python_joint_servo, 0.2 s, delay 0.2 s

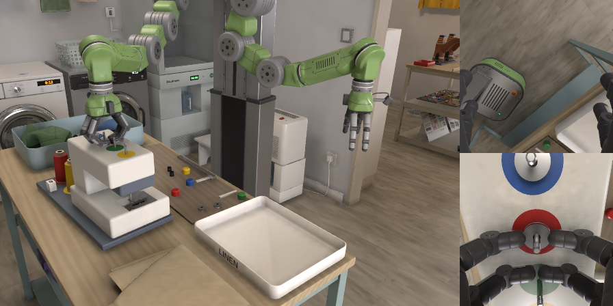R joints -30 52 6 46 134 129 -9, 600 104 1003, 0 0 -100, -99 12 0, 19, tips 19 -17 131, 18 18 131, -18 9 127, -18 -9 127. L joints 95 -22 76 59 119 149 -123, 47 587 997, 0 0 -100, 84 55 0, 126, tips 18 74 147, 18 -74 147, -18 -74 147, -18 74 147. Torso joints 802. Base. Camera 1152 1040 1422, -70 -60 -39, -66 75 1
right.servo_j([-0.523, 0.902, 0.096, 0.798, 2.337, 2.248, -0.160])
right.gripper.move(0.019)
right.move_thumb(0.019, -0.017, 0.131)
right.move_index(0.018, 0.018, 0.131)
right.move_middle(-0.018, 0.009, 0.127)
right.move_ring(-0.018, -0.009, 0.127)
left.servo_j([1.661, -0.382, 1.328, 1.031, 2.073, 2.606, -2.150])
left.gripper.move(0.126)
left.move_thumb(0.018, 0.074, 0.147)
left.move_index(0.018, -0.074, 0.147)
left.move_middle(-0.018, -0.074, 0.147)
left.move_ring(-0.018, 0.074, 0.147)
torso.move(0.802)
base.move(0.000, 0.000, 0.000)

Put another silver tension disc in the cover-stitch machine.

right.servo_j([-0.523, 0.901, 0.105, 0.800, 2.326, 2.264, -0.170])
right.gripper.move(0.025)
right.move_thumb(0.019, -0.020, 0.130)
right.move_index(0.018, 0.021, 0.131)
right.move_middle(-0.018, 0.011, 0.127)
right.move_ring(-0.018, -0.011, 0.127)
